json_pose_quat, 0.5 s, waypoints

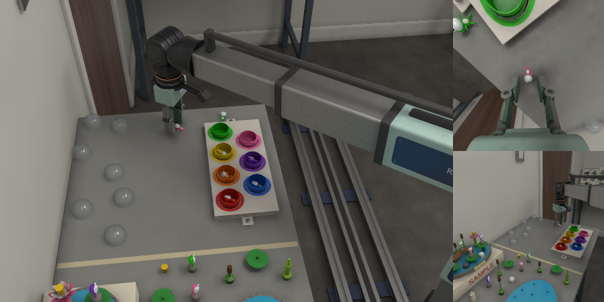R 138 -827 20, 0 0 -100, 95 31 0, 32. Base. Camera 720 -101 861, -51 -48 -72, -68 73 0
{"arm": {"position": [0.138, -0.827, 0.020], "rotation": [0.001, -0.587, -0.809, -0.001], "gripper": 0.032}, "base": [0.000, 0.000, 0.000]}

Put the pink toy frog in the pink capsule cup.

{"arm": {"gripper": 0.010}}
